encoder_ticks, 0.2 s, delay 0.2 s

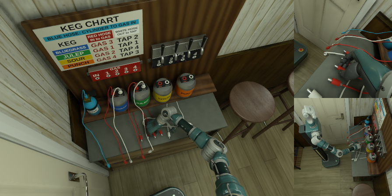R joints 40 24 -48 55 -96 71 103, 535 -92 779, -12 1 -99, 3 100 1, 9, tips 15 33 125, 24 56 126, 6 57 126, -9 40 60, -21 40 54. Torso joints 795. Base. Camera 237 80 2057, 39 -16 -91, -39 -92 0
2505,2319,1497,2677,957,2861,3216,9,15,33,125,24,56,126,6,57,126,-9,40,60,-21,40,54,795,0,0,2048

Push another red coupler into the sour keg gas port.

2505,2339,1495,2726,952,2867,3242,0,16,44,122,22,51,124,6,51,124,-10,41,60,-21,40,54,795,0,0,2048
